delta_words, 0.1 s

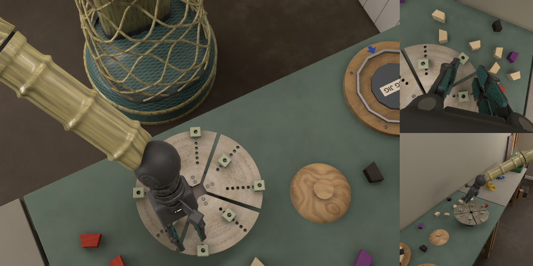R -25 1122 155, 22 89 -41, -88 0 -47, 38. Camera 1290, 0 95 32, 100 0 0

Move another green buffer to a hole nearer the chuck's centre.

R right 14 near 15 cw 9
